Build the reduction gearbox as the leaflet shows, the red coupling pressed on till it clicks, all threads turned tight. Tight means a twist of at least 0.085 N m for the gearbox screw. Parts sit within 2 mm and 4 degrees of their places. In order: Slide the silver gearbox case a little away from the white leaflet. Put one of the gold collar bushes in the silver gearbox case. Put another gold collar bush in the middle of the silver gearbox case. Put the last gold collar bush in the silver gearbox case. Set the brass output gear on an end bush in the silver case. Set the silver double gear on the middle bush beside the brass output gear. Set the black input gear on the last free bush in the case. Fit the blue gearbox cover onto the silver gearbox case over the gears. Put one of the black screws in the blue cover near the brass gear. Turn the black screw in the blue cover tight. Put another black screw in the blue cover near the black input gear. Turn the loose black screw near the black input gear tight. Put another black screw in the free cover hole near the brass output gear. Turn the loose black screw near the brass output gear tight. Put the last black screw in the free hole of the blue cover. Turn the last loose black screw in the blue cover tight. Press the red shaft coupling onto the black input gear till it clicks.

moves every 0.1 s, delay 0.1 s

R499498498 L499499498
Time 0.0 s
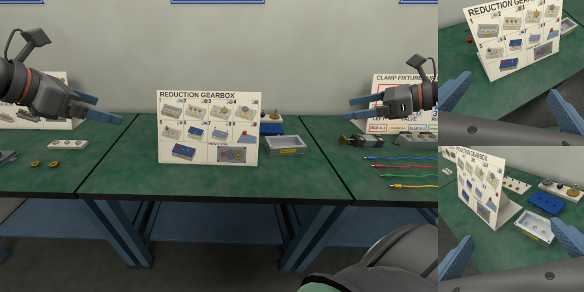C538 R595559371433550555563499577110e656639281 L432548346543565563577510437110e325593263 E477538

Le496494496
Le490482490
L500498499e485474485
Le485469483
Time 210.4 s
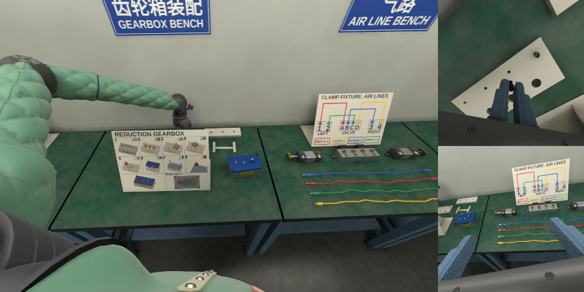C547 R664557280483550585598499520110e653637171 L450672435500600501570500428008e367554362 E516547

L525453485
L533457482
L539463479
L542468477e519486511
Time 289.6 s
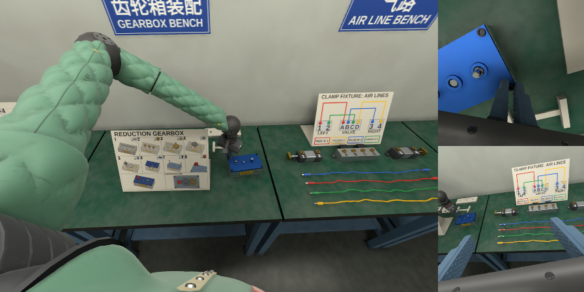C547 R663557280483550585598499520110e653636171 L512679395500600500417500556009e411547381 E516547

hold
L499498499500500500510
L499498499500500500506
hold
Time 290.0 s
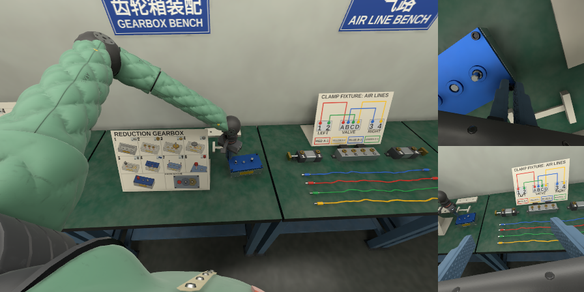C547 R663557280483550585598499520110e653636171 L512679394500600500418500558015e411547381 E516547

hold
L498499500
hold
L498499500500494500500
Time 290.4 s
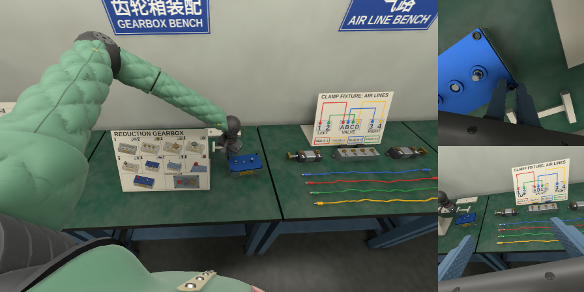C547 R663557280483550585598499520110e653636171 L511679395500600500418500558015e411547381 E516547

L499499499500475500500
L499499499500456500500e503506501
Re501498501 L499499499500446500500
L499498500500443499500
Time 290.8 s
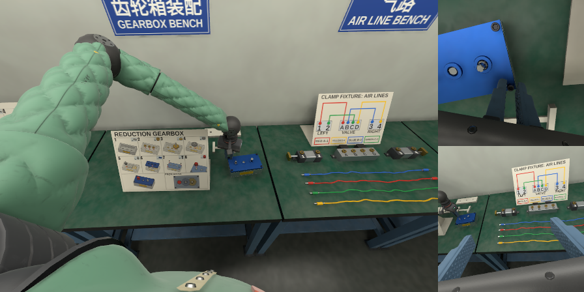C547 R663557280483550585598499520110e653637171 L511680395500600500402500518015e411549381 E516547

L498500499500444499500e500509500
L499498499500443500500
L500498499500443500500
L499499499500443500500e500511500
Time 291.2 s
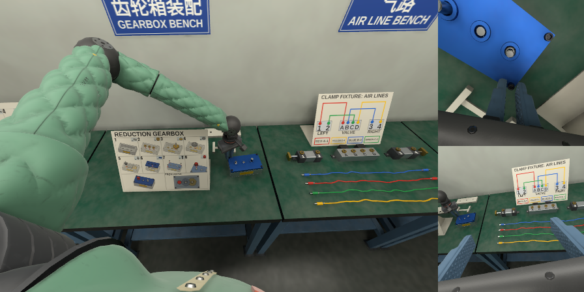C547 R663557280483550585598499520110e653637171 L512679395500600500419500441015e409550381 E516547

L499498500500444499500
L498499499500443499500e500508500
L498499499500444500500
L499499499500444500500
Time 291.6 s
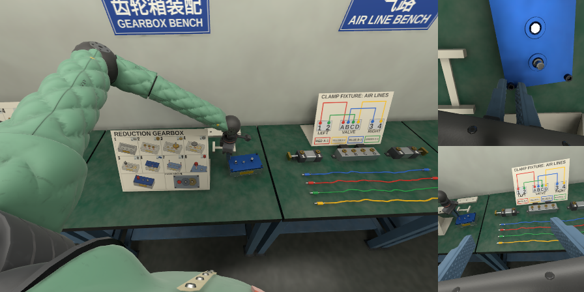C547 R663556280483550585598499520110e654636171 L511678395500600500497500400015e407552380 E516547

L499499499500443500500
L499499499500444500500e501508500
L499498499500443500500
L499499499500443500500
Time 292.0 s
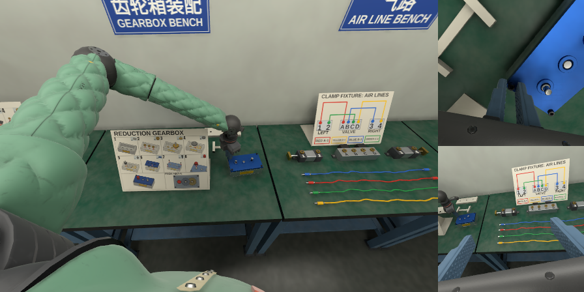C547 R663556280483550585598499520110e653636171 L512678395500600500571500430015e405557380 E516547

L499500499500444500500e498512499
L499498500501444500500
L499499500500445500500e499510499
L499499499500443499500
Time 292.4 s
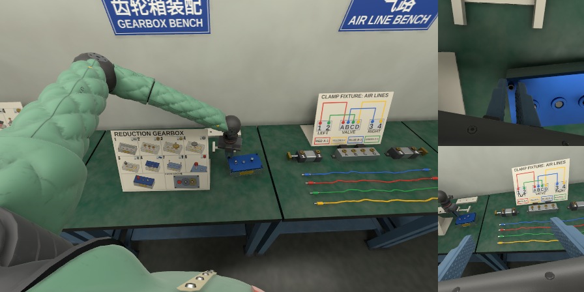C547 R663557280483550585598499520110e653637171 L512679395500600500600500503015e403561379 E516547

L499498499500444500500e499510499
L498500499500444500500
L499499500500444500500e500511499
L499499499500443500500
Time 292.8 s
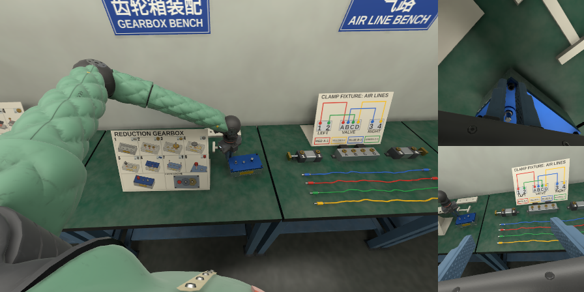C547 R663557280483550585598499520110e653637171 L511679395500600500574500567015e401564378 E516547

L499498499500445500500e500509499
L498500499500464500500
L499498500500486500500
hold
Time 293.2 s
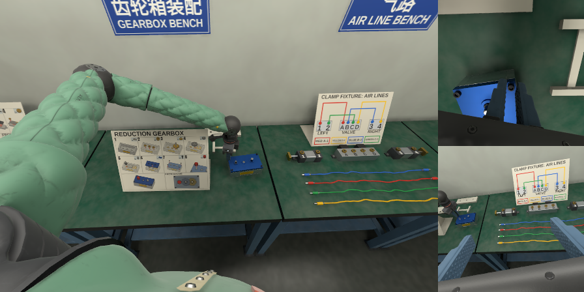C547 R663557280483550585598499520110e653637171 L512679395500600500520500598015e400567377 E516547

hold
L499499499500500500485
hold
hold
hold
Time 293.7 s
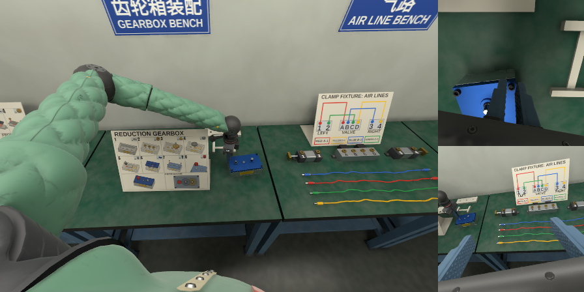C547 R663557280483550585598499520110e653637171 L512679395500600500520500598009e400567377 E516547

L499498500501503499500
L499498500500521499500
L499499500500542500500e507494503
L499499500501553500500
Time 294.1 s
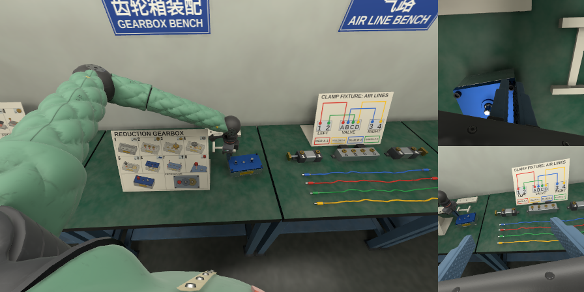C547 R663557280483550585598499520110e653637171 L512679395501600500531500595008e399567377 E516547

L499499500501555500500e510491504
L499499500501556500500
L499499500501556500500e511491504
L499499500500556500500
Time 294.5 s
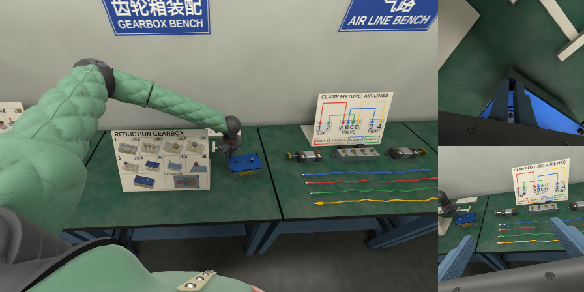C547 R663557280483550585598499520110e653637171 L512679395500600500593500536008e402562379 E516547

L499499500500557500500
L499499500501556500500e509493503
L499499500501557500500
L499499500501556500500
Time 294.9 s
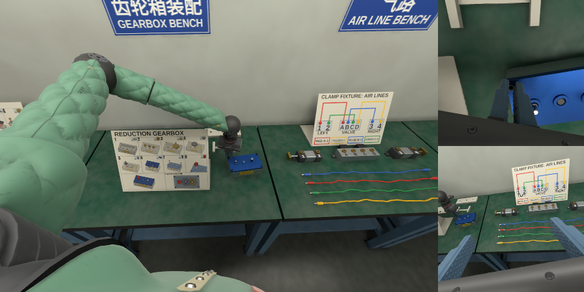C547 R663557280483550585598499520110e653637171 L512679395500600500594500466008e404559379 E516547

L499499500501556500500e510493503
L499499500500557500500
L499499500500556500500
L499499500500556500500e507496502
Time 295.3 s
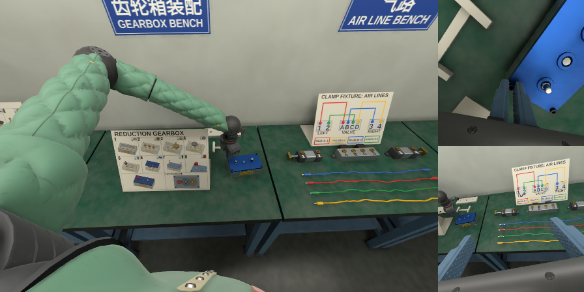C547 R663557280483550585598499520110e653636171 L512679395500600500532500405008e406555380 E516547

L499499500501557500500e510492503
Re501498500 L499499500501557500500
L499499500500557500500
L499499500500557500500
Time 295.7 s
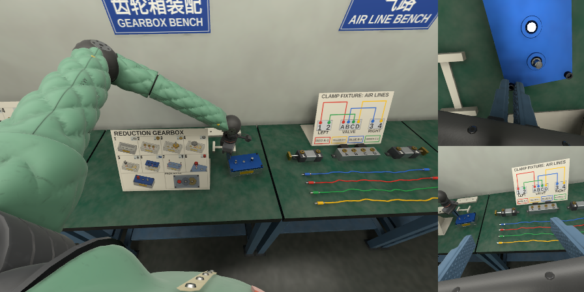C547 R663556280483550585598499520110e653636171 L512679395500600500452500412008e409551381 E516547

L499499499500556500500
L499499499500556500500e509496502
L499499499500556500500
L499499499500556500500
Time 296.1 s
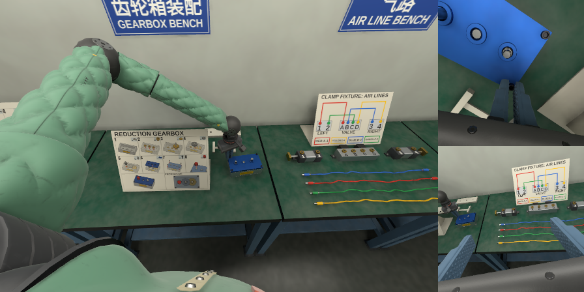C547 R663557280483550585598499520110e653637171 L512679395500600500404500473008e410549381 E516547

L499499499500557500500e507498501
Re503499501 L499499499500556500500
L499499499500541500500
L499499499500518500500
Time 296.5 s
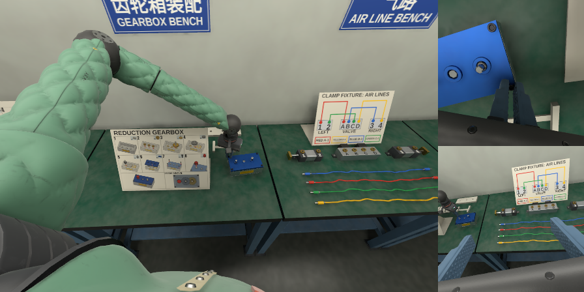C547 R663556280483550585598499520110e654636171 L511678395500600500414500551008e412546381 E516547

L499499499500504500500
hold
L499499499500500500510
L499499499500500500506
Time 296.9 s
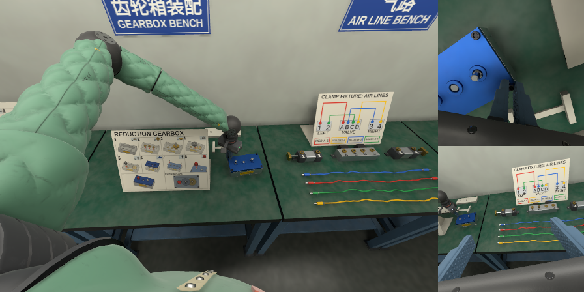C547 R663557280483550585598499520110e653637171 L512679395500600500418500558008e412547381 E516547

hold
hold
L498499500500499499500
L498499500500483499500
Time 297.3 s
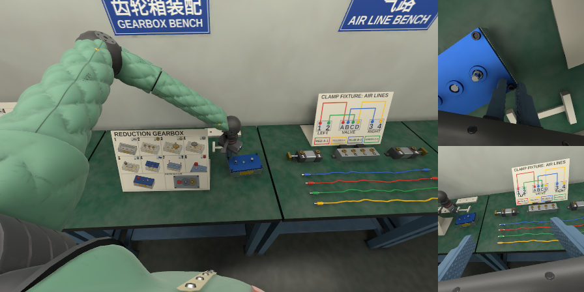C547 R663557280483550585598499520110e653637171 L512679395500600500418500558014e412547381 E516547

L498499499500462500500
L499498499500448500500
L499498499500444500500e500509500
Re502498501 L499499499500443500500
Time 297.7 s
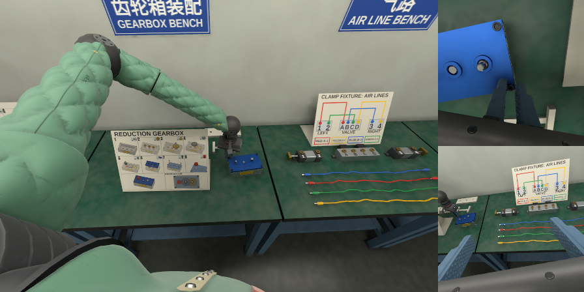C547 R663557280483550585598499520110e653637171 L511679395500600500401500516014e410549381 E516547

L499499499500444500500
L499498500501444500500
L498501499500444500500
L500498499500444499500e500508500
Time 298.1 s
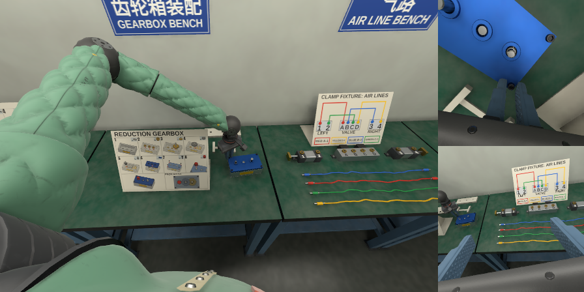C547 R663557280483550585598499520110e653637171 L511679395500600500427500432014e408552381 E516547

L499498500500444500500
L499499499500444500500
L498500499500443500500e500509500
L499499499501444500500
